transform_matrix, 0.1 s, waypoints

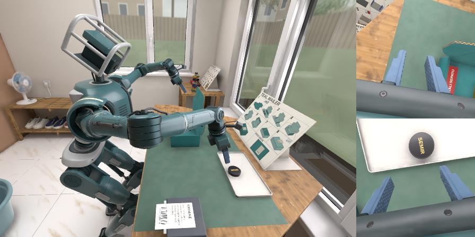R 579 -272 879, 34 -1 -94, 0 -100 0, 77. L 490 287 1005, 56 -1 -83, -2 -100 0, 32. Base. Camera 292 -807 1329, 13 89 -44, 99 -13 3
right matrix: 0.940 -0.005 0.342 0.579 -0.003 -1.000 -0.006 -0.272 0.342 0.005 -0.940 0.879; gripper: 0.077
left matrix: 0.826 -0.017 0.564 0.490 -0.014 -1.000 -0.009 0.287 0.564 0.000 -0.826 1.005; gripper: 0.032
base: 0.000 0.000 0.000

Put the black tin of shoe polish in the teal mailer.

right matrix: 0.936 -0.046 0.349 0.599 -0.040 -0.999 -0.026 -0.282 0.350 0.011 -0.937 0.875
left matrix: 0.825 -0.020 0.565 0.490 -0.015 -1.000 -0.013 0.287 0.565 0.002 -0.825 1.005; gripper: 0.033
